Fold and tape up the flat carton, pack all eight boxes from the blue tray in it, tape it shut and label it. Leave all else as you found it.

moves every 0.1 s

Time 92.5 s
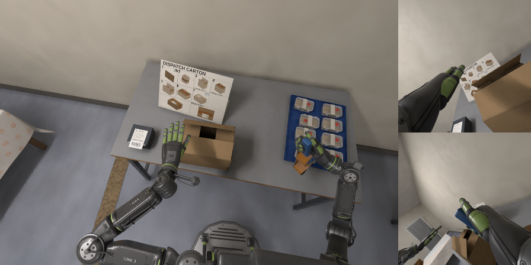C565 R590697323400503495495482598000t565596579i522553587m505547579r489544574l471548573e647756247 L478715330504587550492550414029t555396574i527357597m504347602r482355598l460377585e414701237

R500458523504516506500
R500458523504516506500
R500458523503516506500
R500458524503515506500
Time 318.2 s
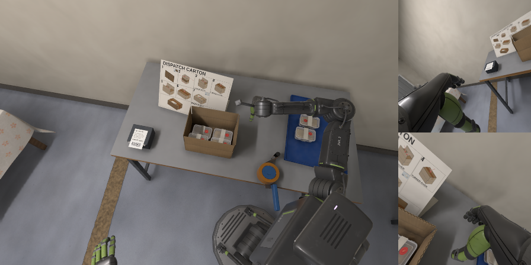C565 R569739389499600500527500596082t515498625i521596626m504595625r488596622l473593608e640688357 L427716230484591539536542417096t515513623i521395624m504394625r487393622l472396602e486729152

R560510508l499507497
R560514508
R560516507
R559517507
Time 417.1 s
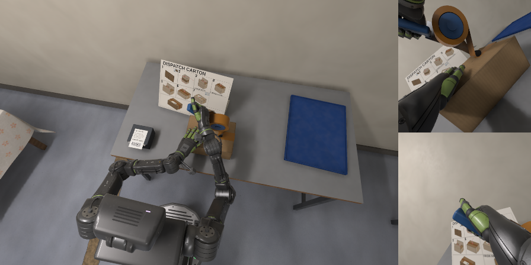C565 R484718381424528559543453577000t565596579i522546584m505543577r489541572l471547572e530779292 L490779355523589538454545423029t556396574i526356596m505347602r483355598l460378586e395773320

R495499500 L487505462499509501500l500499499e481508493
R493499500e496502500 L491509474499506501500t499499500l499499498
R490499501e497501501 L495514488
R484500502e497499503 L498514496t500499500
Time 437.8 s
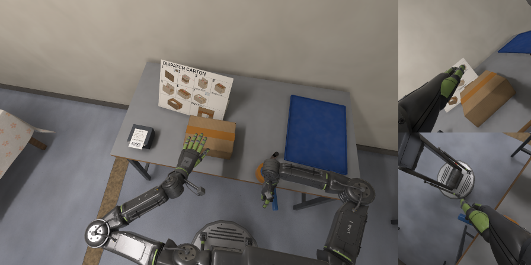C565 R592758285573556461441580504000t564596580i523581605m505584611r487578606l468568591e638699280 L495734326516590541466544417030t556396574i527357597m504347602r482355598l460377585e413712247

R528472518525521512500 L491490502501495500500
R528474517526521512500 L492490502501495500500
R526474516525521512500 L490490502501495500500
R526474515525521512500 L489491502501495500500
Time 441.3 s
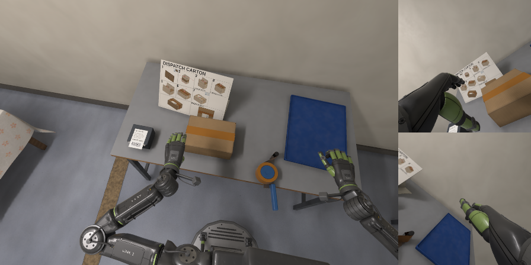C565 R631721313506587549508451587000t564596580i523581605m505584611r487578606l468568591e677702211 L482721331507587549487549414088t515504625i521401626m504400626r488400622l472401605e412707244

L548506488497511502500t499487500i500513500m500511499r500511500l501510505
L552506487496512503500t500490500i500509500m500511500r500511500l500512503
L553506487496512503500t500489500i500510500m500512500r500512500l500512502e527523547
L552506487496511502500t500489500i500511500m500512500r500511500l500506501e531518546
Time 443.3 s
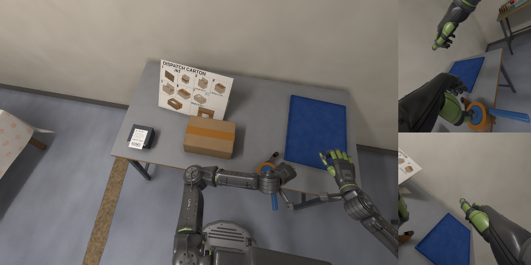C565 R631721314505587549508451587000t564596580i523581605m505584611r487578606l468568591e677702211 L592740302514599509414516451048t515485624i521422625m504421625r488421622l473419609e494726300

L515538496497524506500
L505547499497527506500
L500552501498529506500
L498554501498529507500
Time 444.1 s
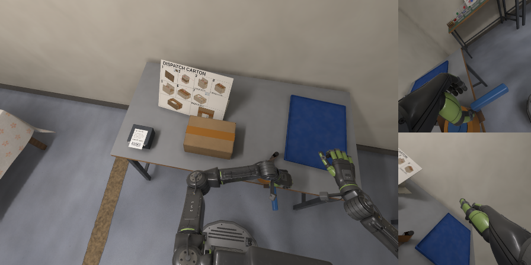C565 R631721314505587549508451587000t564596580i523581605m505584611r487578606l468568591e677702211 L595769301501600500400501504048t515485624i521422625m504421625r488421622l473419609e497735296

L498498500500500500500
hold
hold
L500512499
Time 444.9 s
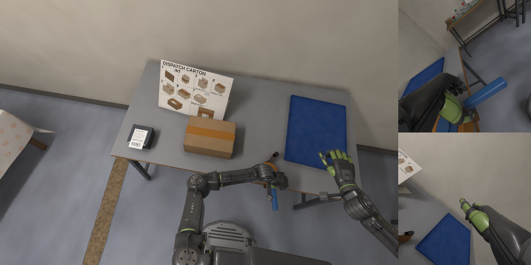C565 R631721314505587549508451587000t564596580i523581605m505584611r487578606l468568591e677702211 L595782302500600499400500504048t515485624i521422625m504421625r488421622l473419609e497740294

L500526500
L500516499
L499505499
hold
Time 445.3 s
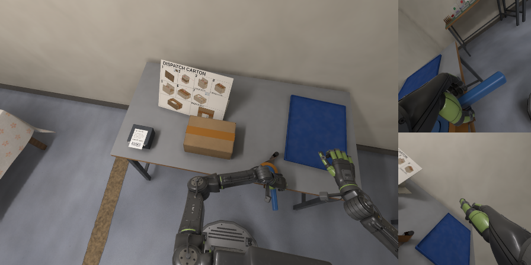C565 R631721314505587549508451587000t564596580i523581605m505584611r487578606l468568591e677702211 L596788302500600499400500504048t515485624i521422625m504421625r488421622l473419609e497743292

Lt500495500i500505500m500505500r500505500l500504500
hold
Lt500495500i500505500m500505500r500505500
Lt500496500i500505500m500505500r500505500l500504500
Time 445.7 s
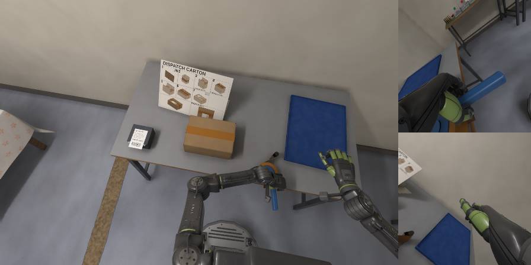C565 R631721314505587549508451587000t564596580i523581605m505584611r487578606l468568591e677702211 L596788302500600499400500504038t515480624i521427625m504427625r488426622l473423609e497743292

Lt500496500i500505500m500505500r500505500l500504500
Lt500496500i500505500m500505500r500505500l500504500
Lt500496500i500505500m500505500r500506500l500504500
Lt500496500i500505500m500505500r500505500l500504500
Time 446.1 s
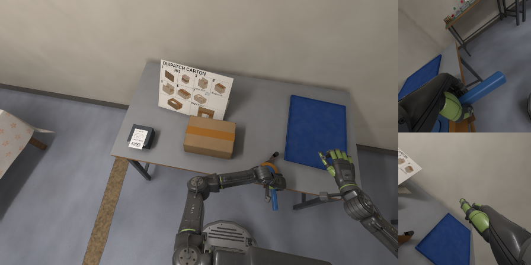C565 R631721314505587549508451587000t564596580i523581605m505584611r487578606l468568591e677702211 L596788302500600500400500504026t515475624i521434625m504433625r488433622l472428609e497743292

Lt500496500i500505500m500505500r500506500l500505500
Lt500496500i500505500m500505500r500506500l500505500
Lt500496500i500505500m500505500r500506500l500505500
Lt500501500i500501500m500505500r500506500l500506500
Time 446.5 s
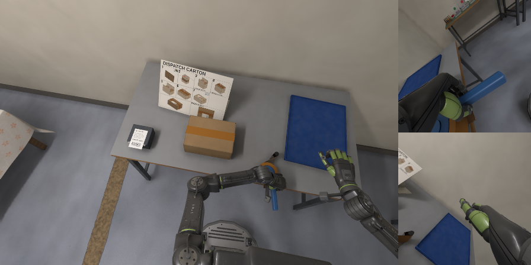C565 R631721314505587549508451587000t564596580i523581605m505584611r487578606l468568591e677702211 L596788302501600500400501504019t515473625i521438626m504438626r488440622l472435610e497743292

Lt501485496i500508497m500504498l500507500
Lt503469488i499515494m500507496
Lt505457479i499520491m501510495l501503499
Li499520491m501510495l501504499
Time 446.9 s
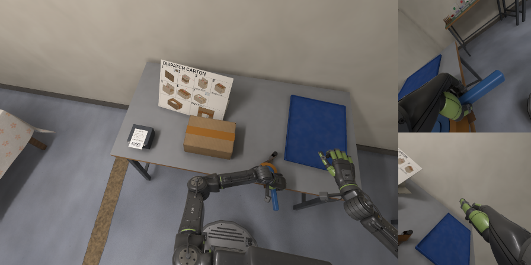C565 R631721314505587549508451587000t564596580i523581605m505584611r487578606l468568591e677702211 L596788302500600500400500505015t516470624i521439625m504439625r488443622l473439609e497743292

Li499523491m501512495r500503499l500503499
Li499523490l499502500
Li500524490
Lm500513494l499502500
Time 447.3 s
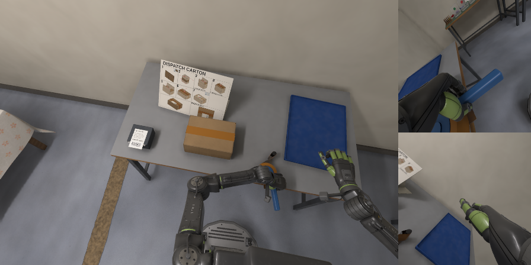C565 R631721314505587549508451587000t564596580i523581605m505584611r487578606l468568591e677702211 L596788302501600499400501505015t516469624i517438625m504439625r487444622l473440609e497743292

hold
Lt504461481l500503499
L498498500
hold
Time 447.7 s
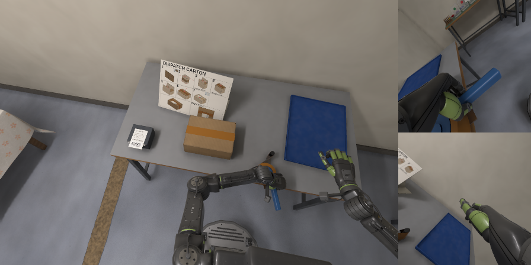C565 R631721314505587549508451587000t564596580i523581605m505584611r487578606l468568591e677702211 L596788302501600499400501505015t516469624i516438625m503439625r487444622l472443609e497743292

L498498499t503461480i503525489
hold
hold
L500489499t500461480i495523490m501511495r500499500l497501500
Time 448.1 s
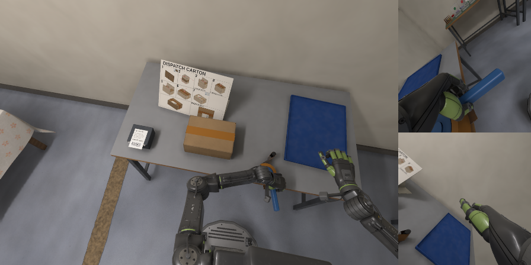C565 R631721314505587549508451587000t564596580i523581605m505584611r487578606l468568591e677702211 L595788302500600500400500504015t518470624i526439625m503440625r487446621l475441609e496743292

L500480499
L500473499
L499469499i504525489m502512494r500501500l500502500
L499462500
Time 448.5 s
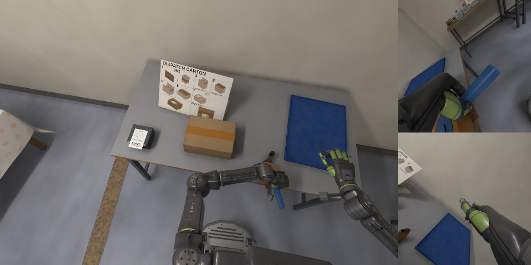C565 R631721314505587549508451587000t564596580i523581605m505584611r487578606l468568591e677702211 L595776302501600499400501504015t516469624i519438625m504439625r487443622l472443609e496739294

L499458500
L500452499t501461481i499523490m500513494
L499449499
L499447499
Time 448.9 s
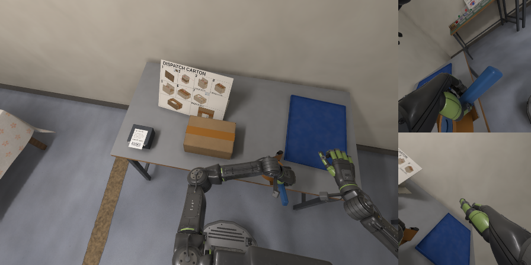C565 R631721314505587549508451587000t564596580i523581605m505584611r487578606l468568591e677702211 L595756302501600499400501504016t515469624i522439625m505438626r487443622l473444609e498730298

L499447499i498522491r501504498e507468509
L499447500
L499450500
L499468499
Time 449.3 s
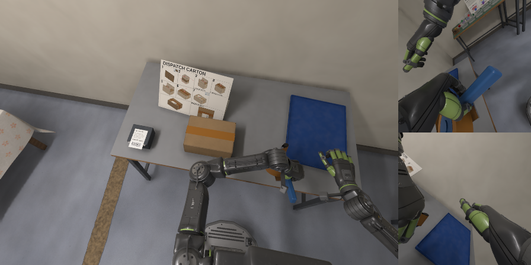C565 R631721314505587549508451587000t564596580i523581605m505584611r487578606l468568591e677702211 L596735302501600499400501504016t515469624i519439625m504438626r487443622l473444609e501717301

hold
L499498499i501523490
hold
hold
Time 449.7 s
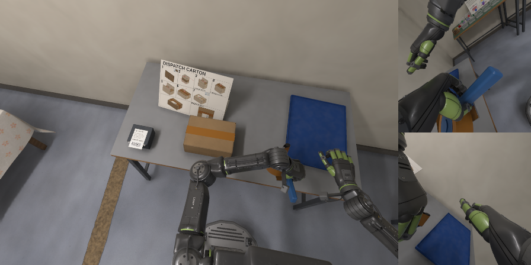C565 R631721314505587549508451587000t564596580i523581605m505584611r487578606l468568591e677702211 L595735302500600499400501504016t515469624i521439625m504438626r487443622l473444609e501716301

B505500498
Lt503461481i498522491m500514493 B513500493
B523500488
R499501503500500500500 L499499503501500500500 B532500485
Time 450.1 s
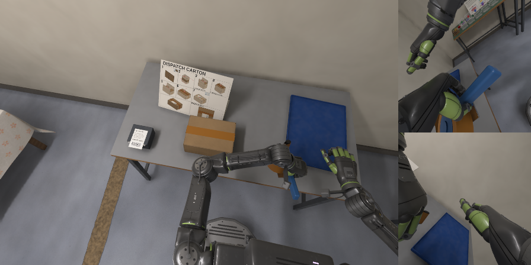C565 R634720317507587549510451586000t564596580i523581605m505584611r487578606l468568591e677702214 L598734306501600499400501507015t515469624i517439625m503438626r486444622l473444609e504716307

Li502524490 B540500481
R499500503 B546500477
B551500475
Li494518492 B554500473
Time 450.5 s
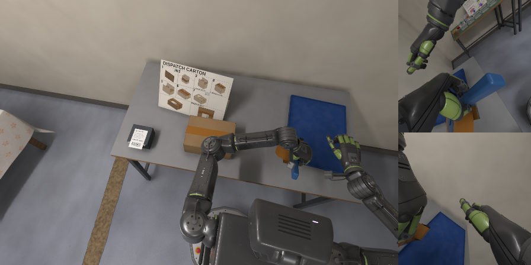C565 R645721332510587548516451585000t564596580i523581605m505584611r487578606l468568591e680702224 L608735324501600499401501514016t513471624i528443624m504437626r487444622l473444609e513716329

Lt505459480i492513495m501515493 B556500472
Li494515494 B557500472
Li497518492 B555500473
Li498521491m501516492 B553500474
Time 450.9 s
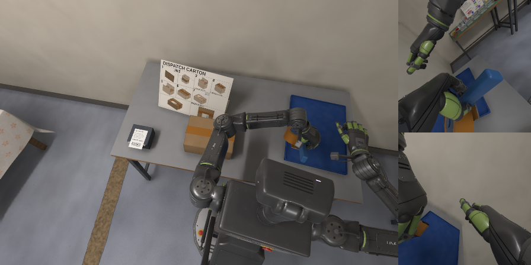C565 R658721348514587547524451584000t564596580i523581605m505584611r487578606l468568591e684702237 L621735342500600499402501522016t514469624i523440625m504437626r487444622l473444609e526716355

L499497498 B548500476
B542500479
B535500482
B527500486
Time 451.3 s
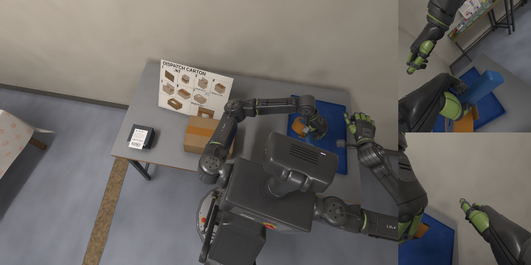C565 R669721357517587546529451582000t564596580i523581605m505584611r487578606l468568591e688702246 L631735354500600499404501528016t514470624i526441625m505436626r487444622l473444609e538716374

Lt506461481i494519492m499517492r501504498 B518500491
B509500496
hold
Lt506461481i498522491
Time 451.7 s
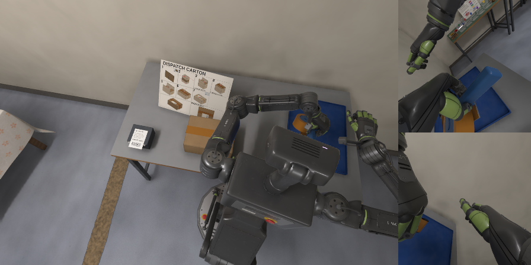C565 R670721359517587546530451582000t564596580i523581605m505584611r487578606l468568591e689702248 L633735356500600499404501529016t515469624i520439626m502437626r487445621l473444609e542716379

hold
hold
Li503524490
hold
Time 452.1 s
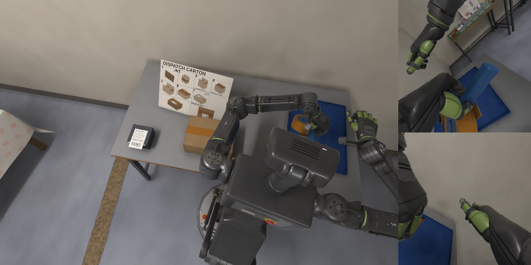C565 R671721359517587546530451582000t564596580i523581605m505584611r487578606l468568591e689702248 L633735357500600499404501529015t519469624i521438626m503438626r487447620l473444609e542716379

Lt501462481i501525489r501499500
hold
Lt499462481i495523490
L498498500t499460480i492520491m502516492r500498501
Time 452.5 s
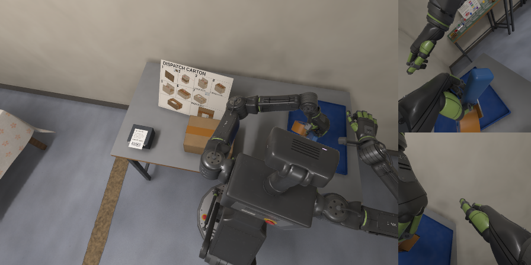C565 R670721359517587546530451582000t564596580i523581605m505584611r487578606l468568591e689702248 L633735356500600499404501529016t517470624i525441625m503437626r488446620l473444609e542716379

L492498515501497500500
L484497535500493500500
L478497548500491500500i502522491r500501500
L477497550501491500500
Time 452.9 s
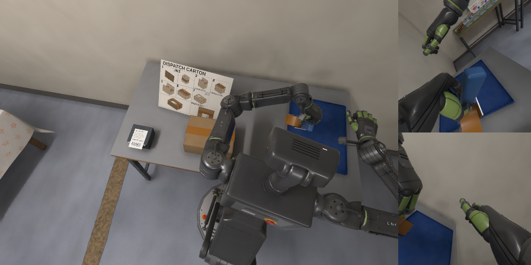C565 R671721359517587546530451582000t564596580i523581605m505584611r487578606l468568591e689702249 L627735372500600499402501519016t516470624i518439625m504438626r487445622l473444609e535716382

L478497549501491500500
L479497549501491500500
L478497549501491500500
L478497549501490500500
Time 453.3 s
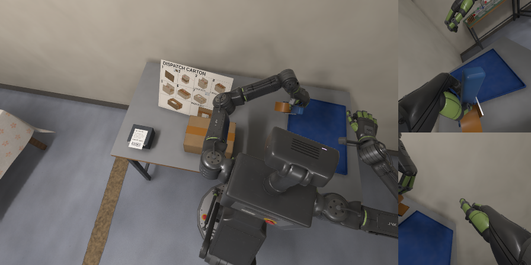C565 R671721359517587546530451582000t564596580i523581605m505584611r487578606l468568591e689702248 L618735394501600499400501506016t516470624i519439625m504437626r487445622l473444609e526716384

L478498548501490500500
L479500547501491500500
L482509539501492500500
L487521526501495500500t502462481
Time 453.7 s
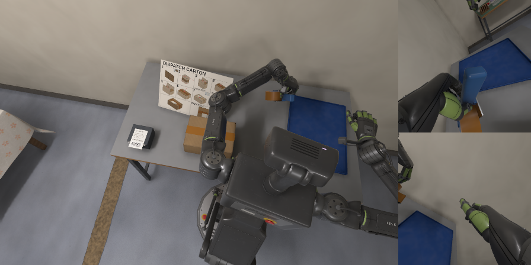C565 R670721359518587546530451582000t564596580i523581605m505584611r487578606l468568591e689702248 L611738413501600499400501493016t516470624i519439625m504437626r487445622l473444609e522715385

L493529513501497500500e495512499
L497530504e495513498
L498530499
L498532498
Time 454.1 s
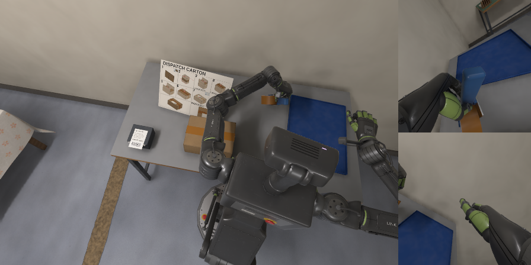C565 R671721359517587546530451582000t564596580i523581605m505584611r487578606l468568591e689702248 L610752415501600499400501491016t516470624i519439625m504437626r487445622l473444609e519722384

L499532499
L499531500
L498530499500500501500t500461481
L497531500
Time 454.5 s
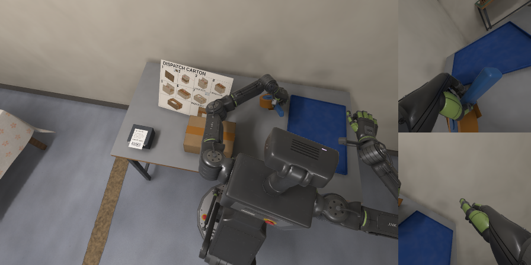C565 R671721359518587546530451582000t564596580i523581605m505584611r487578606l468568591e689702248 L610765415502600500400502491016t517471625i519440625m504439624r487448620l473444609e518729382

L498530500t498460480i501521491m500513494r500497502
L498527499
L498527499
L497529499i495518492m501513495r500499500
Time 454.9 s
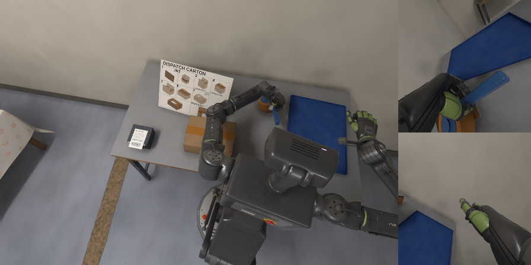C565 R670721359518587546530451582000t564596580i523581605m505584611r487578606l468568591e689702248 L610777415502600503400503492016t516473625i527442625m503440623r488446621l474448606e518735380

L498531499
L497533499t500460482m501511496l499495503
L496526500494499502500t501482495i498507498m501505498l499499501
L496513500t503502500i501500500m500501498l499502499
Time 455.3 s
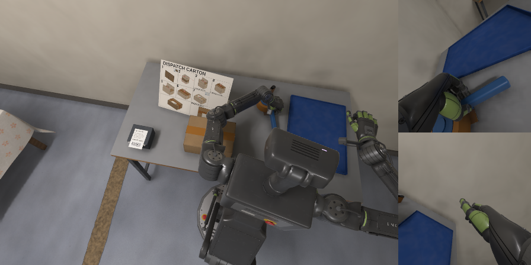C565 R670721359518587546530451582000t564596580i523581605m505584611r487578606l468568591e689702248 L611784415503600504400503492017t513472625i524441625m503439625r488445621l475448606e519739378

Lt503504500i502497500m500498499r500498500l498498500
Lt503505500i502495500m500496499r500495500l498496501
Lt502511499i502486500m500488500r500483500l497481504
Lt501513499i499483500m500483501r500478500l497470504
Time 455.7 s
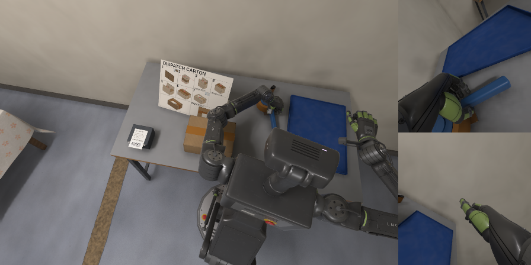C565 R670721359518587546530451582000t564596580i523581605m505584611r487578606l468568591e689702249 L610784416502600502400502492035t516481624i526432625m503431624r487434621l476446604e520738378

Lt500508500i498487500m501488501l497470504
Lt499502500i496494500m501494501l496470503
Lt499498500i496498500l498470499
Ll498488499
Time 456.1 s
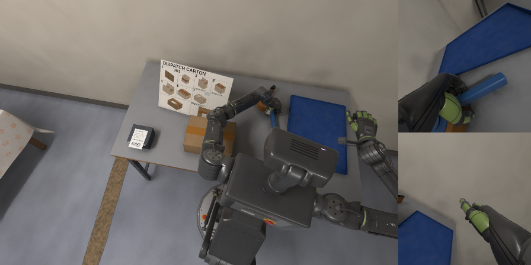C565 R671721359517587546530451582000t564596580i523581605m505584611r487578606l468568591e689702248 L610788415501600500400501491048t515486624i522422625m504422625r488421621l473410607e520740377

Ll499503501
L498495498l500510502
L497481498e498490505
L498462499e497481510
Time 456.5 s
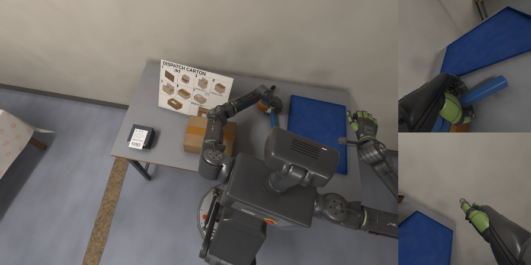C565 R670721359518587546530451582000t564596580i523581605m505584611r487578606l468568591e689702248 L610783415501600499400501491048t515485624i521422625m504422625r488421621l473418609e519738378

L499450500
L500449500
L500463499
L499484499
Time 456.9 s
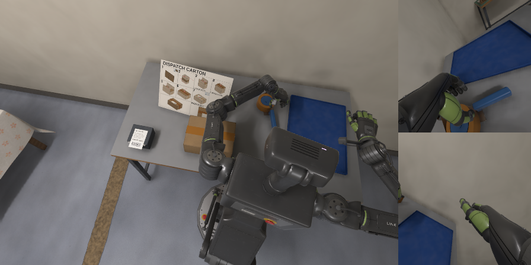C565 R671721359517587546530451582000t564596580i523581605m505584611r487578606l468568591e689702248 L610765415501600499400501491048t515485624i521422625m504422625r488421621l473419609e519729382

hold
hold
hold
Rt504495503i500501504m500501500
Rt512474517i499507513m500504504r500502503l500501501
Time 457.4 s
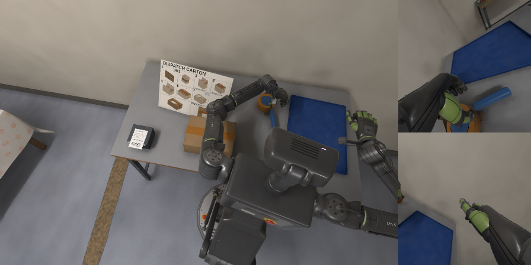C565 R670721359517587546530451582000t565595581i523581606m505584611r487578606l468568591e689702248 L610765415501600499400501491048t515485624i521422625m504422625r488421621l473419609e519729382

Rt504443535i498518519m499511510r500510510l501507508
Rt472418540i498521514m499518512r500520514l502521514
Rt442418526i499512506m499517509r501524511l503531510
Rt448447509r501514505l503526502
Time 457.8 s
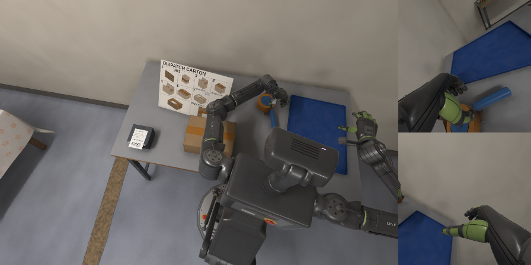C565 R670721359517587546530451582074t546514625i521604625m504603624r487599620l470591605e689702248 L610765415501600499400501491048t515485624i521422625m504422625r488421621l473419609e519729382

Rt469474498i500502499l502511498
Rt490490497i500503499r500503500l501504498
Rt497496499
Rr500502500
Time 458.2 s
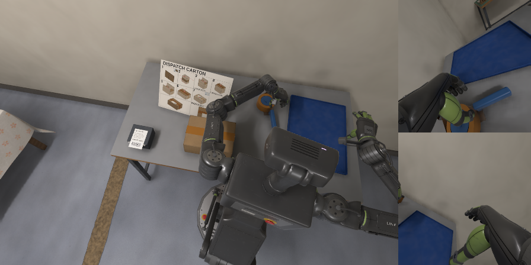C565 R671721359517587546530451582096t515488623i521606624m504606625r488607621l472602604e689702248 L610765415501600499400501491048t515485624i521422625m504422625r488421621l473419609e519729382

L498498499t500498500i500502500m500502500r500502500l500503500
L498482499t500495500i500505500m500505500r500505500l500506500
L499460500
L499447500t500496500i500505500m500505500r500505500l500506500
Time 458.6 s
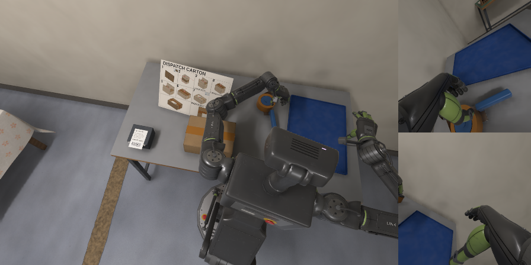C565 R671721359517587546530451582096t515488623i521606624m504606625r488607621l473603603e689702248 L610757415501600499400501491040t515481624i521426625m504426625r488425621l473424609e519725383

L499446499t500496500i500505500m500505500r500505500
L499461499l500503500
L499483499t500497500m500502500
Lt500495499i500503499m500501499
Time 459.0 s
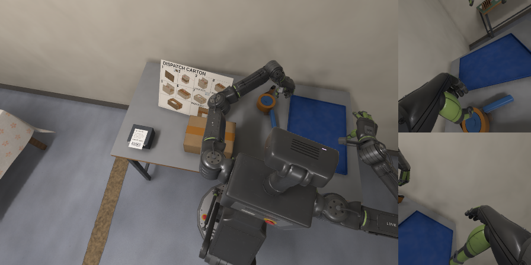C565 R671721359517587546530451582096t515488623i521606624m504606625r488607621l473603603e689702248 L610742415501600499400500491032t515478624i521431625m504431625r488430621l473428609e521718385

Lt500500501i500501500m500500501
Lt500495500i500503500m500502500
Lt500501501i500499501m500500501
hold
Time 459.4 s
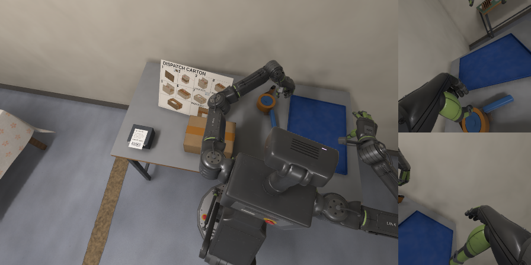C565 R671721359517587546530451582096t515488623i521606624m504606625r488607621l473603603e689702248 L610742415501600499400500491026t515474624i521433625m504432625r488430621l473428609e521718385

Lt500502500i500498500m500499500 B497504502
B493509505
B488515508
B484521510
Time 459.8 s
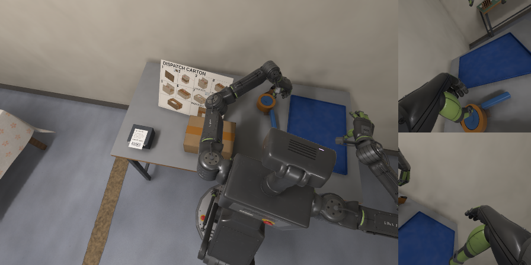C565 R666721359517587546529451582096t515488623i521606624m504606625r488607621l473603603e685702249 L604742415500600499401500490030t515476624i521431625m504431625r488430621l473428609e515718383

B480526512
B476531515
B472535518
B468539520
